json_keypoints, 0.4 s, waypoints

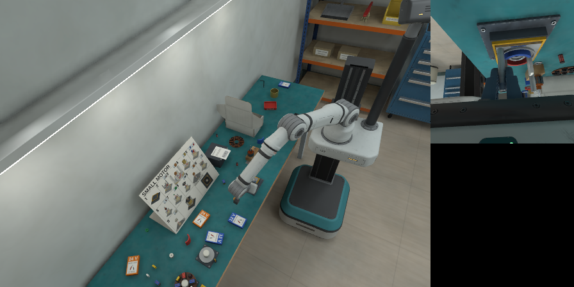R 497 -329 75, -71 4 -71, -7 -100 1, 11. Base. Camera 1222 -26 1273, -55 -38 -74, -46 88 -11
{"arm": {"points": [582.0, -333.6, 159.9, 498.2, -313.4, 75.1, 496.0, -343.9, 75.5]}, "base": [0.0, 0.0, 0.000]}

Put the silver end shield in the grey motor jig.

{"arm": {"points": [581.6, -333.3, 157.8, 498.7, -304.1, 72.7, 494.9, -351.5, 73.4]}}
